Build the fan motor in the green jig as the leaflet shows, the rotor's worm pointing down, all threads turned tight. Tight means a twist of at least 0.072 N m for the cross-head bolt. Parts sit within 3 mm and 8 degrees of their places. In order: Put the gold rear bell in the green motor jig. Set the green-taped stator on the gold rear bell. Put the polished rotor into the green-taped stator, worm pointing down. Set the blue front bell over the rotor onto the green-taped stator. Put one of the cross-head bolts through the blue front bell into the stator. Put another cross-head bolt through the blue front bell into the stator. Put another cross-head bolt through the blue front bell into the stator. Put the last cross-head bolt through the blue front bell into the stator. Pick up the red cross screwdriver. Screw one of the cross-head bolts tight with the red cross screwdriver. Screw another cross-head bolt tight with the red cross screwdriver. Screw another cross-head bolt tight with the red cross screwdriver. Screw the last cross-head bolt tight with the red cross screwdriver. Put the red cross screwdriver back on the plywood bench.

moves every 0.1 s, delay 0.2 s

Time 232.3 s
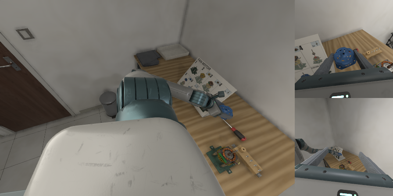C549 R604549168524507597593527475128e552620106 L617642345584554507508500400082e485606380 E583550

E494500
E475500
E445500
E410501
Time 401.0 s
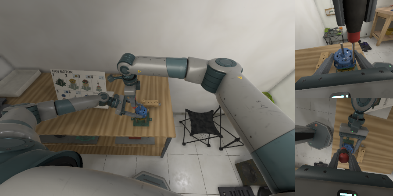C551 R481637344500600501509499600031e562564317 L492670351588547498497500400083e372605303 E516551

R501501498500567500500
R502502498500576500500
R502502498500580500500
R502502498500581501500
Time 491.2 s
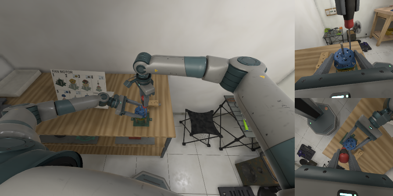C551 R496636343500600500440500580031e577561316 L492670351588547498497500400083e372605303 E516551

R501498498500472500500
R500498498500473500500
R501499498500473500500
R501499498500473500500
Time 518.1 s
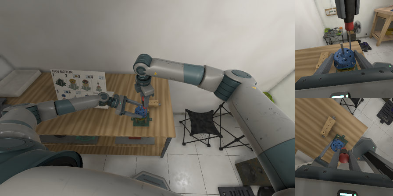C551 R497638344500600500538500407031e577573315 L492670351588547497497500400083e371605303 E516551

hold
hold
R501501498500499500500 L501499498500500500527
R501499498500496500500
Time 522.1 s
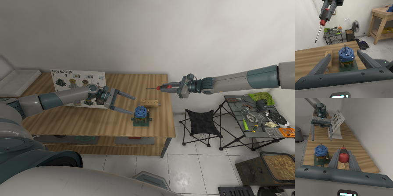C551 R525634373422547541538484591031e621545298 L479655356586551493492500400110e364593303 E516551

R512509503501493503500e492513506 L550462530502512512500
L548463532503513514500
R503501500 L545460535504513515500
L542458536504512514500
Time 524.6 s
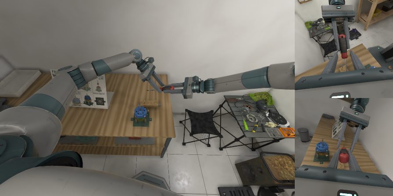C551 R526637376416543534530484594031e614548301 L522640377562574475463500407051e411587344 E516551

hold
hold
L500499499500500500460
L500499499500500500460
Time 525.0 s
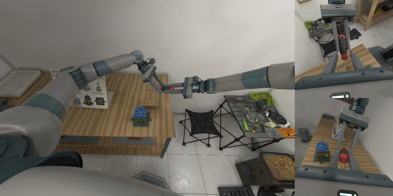C551 R528639379416543533529484594031e617549305 L526642380563574476464500407051e414588345 E516551

L500499499500500500460
L500499499500500500490
L500499499501500500490
L500499499501500500490e502497502
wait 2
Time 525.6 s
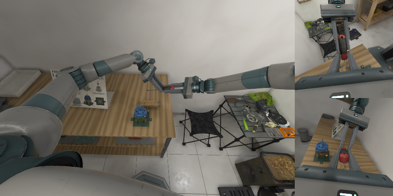C551 R526637376416543534530484594031e614548301 L523640377562574475463500407028e411587344 E516551

hold
hold
hold
hold
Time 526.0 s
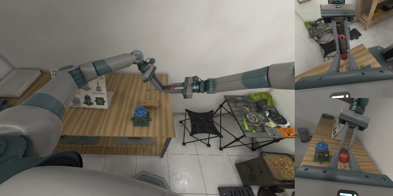C551 R526637376416543534530484594031e614548301 L523640377562574475463500407028e411586344 E516551

hold
R500499498500500501529
hold
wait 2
R504497497
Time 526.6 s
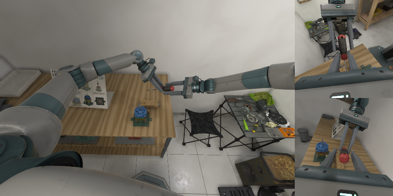C551 R525637376416542534530484594060e614548301 L523640377562574476463501407028e411586344 E516551

R511493494
R523487489e517493488
R535481485e525487481
R544479481500502500500e531483475 L497501500
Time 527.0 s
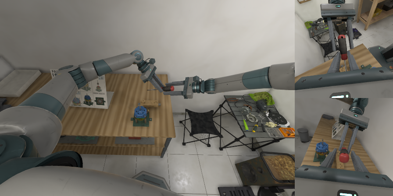C551 R526637376416542534530484594060e615547300 L523640377562574475463501407028e411586344 E516551

R547481479499505499500e535485470 L490506503500499501500
R542489480499511499500e538494466 L477515510500498502500
R531500484498517499500e540513463 L463524518501495504500
R520510488497521499500 L453530524502493507500
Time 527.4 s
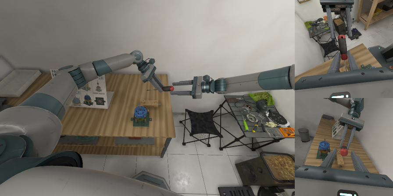C551 R539631370417543536533484593060e627542290 L522641378562574476463500407028e410586344 E516551

R511517490496522499500 L448533527503491509500
R508519492496522498500 L448534527504490511500
R505519492497519499500 L452532525503490510500
R506518492497517499500 L457530522503491510500
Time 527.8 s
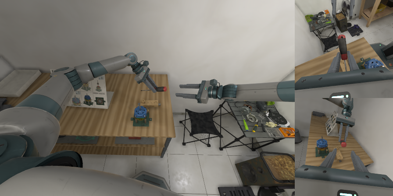C551 R546633367427545552551486585060e639554278 L508650385559579481470500405028e404587342 E516551

R508516493497516499500e509584456 L461527520502492509500
R511519494496517499500e500580460 L459528521502492509500
R514525494494519499500 L450532525502491510500
R518530494492518500500 L442535529502490511500e496501498
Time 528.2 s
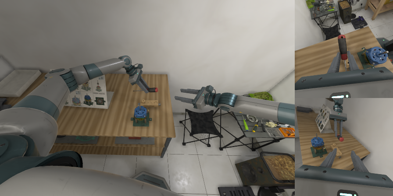C551 R547639365438548562565488575060e644580264 L496660393552585489479500402028e401587340 E516551

R520530495490513500500 L436535532502489511500e497499499
R520526496490508501500 L435536533502489511500e502502500
R516521497492504502500 L437539532501490511500
R512515496 L446543527501492509500
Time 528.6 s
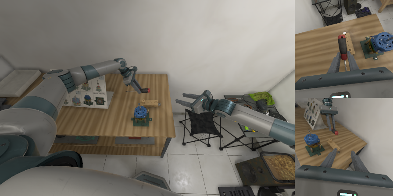C551 R551647364448553567576493564060e642593257 L481669400545589494487500401028e399587340 E516551

R506509497497500501500 L460547518501494507500
L475545511
R501500498 L486541504501498503500
L494535501
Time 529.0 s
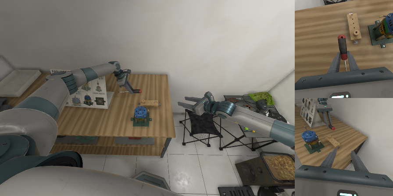C551 R556653363449557565578499562060e643591257 L463684410536593499497500400028e403592339 E516551

L498528500
L500520498
hold
hold
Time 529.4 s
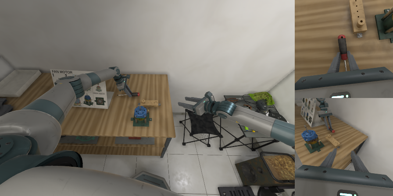C551 R556653363449557564578499562060e643591257 L461694411534594499498500400028e407597338 E516551

hold
hold
hold
hold
R499499499 L499499499
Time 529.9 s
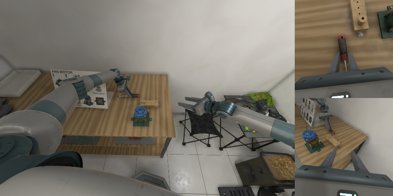C551 R556653363449557564578499562060e643591257 L461697411534594500498500400028e409598338 E516551

R498500499
hold
hold
R499499499
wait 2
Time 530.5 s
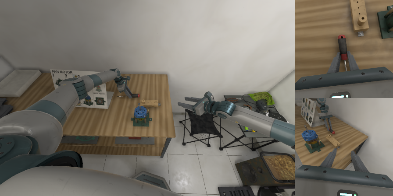C551 R556654363449557564578499562060e643591257 L461697411534594500498500400028e409598338 E516551

L499499499500500500522
hold
hold
hold
L500494498
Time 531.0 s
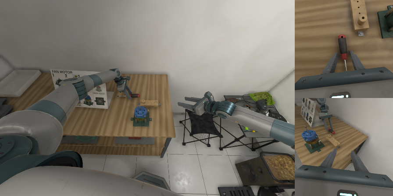C551 R555654363449557564578499562060e643591257 L460697411534594499499500400050e409598338 E516551

L498487498
L494474498
L490461498e477478502
L489448499
L489438499
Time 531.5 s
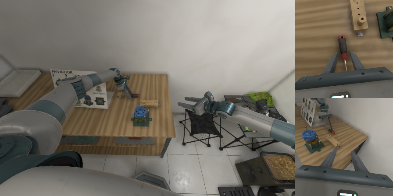C551 R555654363449557564578499562060e643591257 L460694411534594500499500400050e407597338 E516551

L491433499
L493432498
L495437498
L496445498e487473502
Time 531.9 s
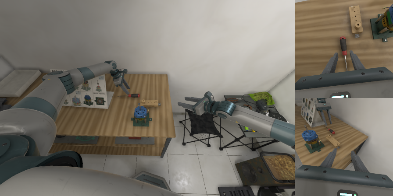C551 R556653363449557564578499563060e643591257 L457678411534594500499500400050e397588338 E516551

L497456498
L497466499
L499477498
hold
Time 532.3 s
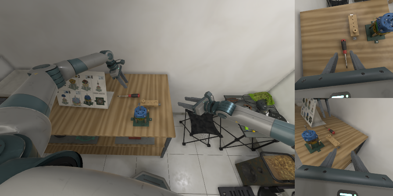C551 R556653363449557564578499562060e643591257 L455660411534594500499500400050e391579338 E516551

hold
hold
hold
hold
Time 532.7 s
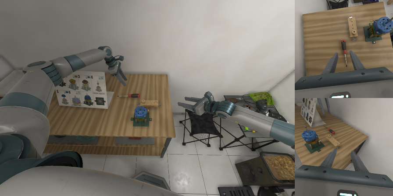C551 R556654363449557564578499562060e643591257 L455655411534594499499500400050e390577338 E516551

hold
hold
L500499499
hold
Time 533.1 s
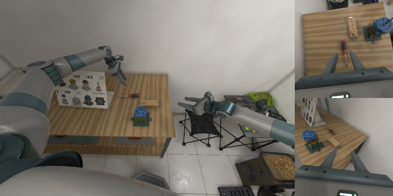C551 R556654363449557564578499562060e643591257 L455655411534594499498500400050e390577338 E516551

hold
hold
hold
hold
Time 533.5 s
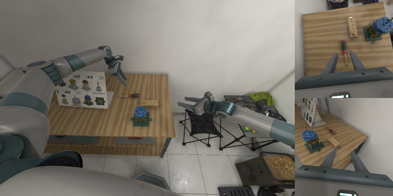C551 R556654363449557564578499562060e643591257 L455655411534594499498500400050e390577338 E516551

done
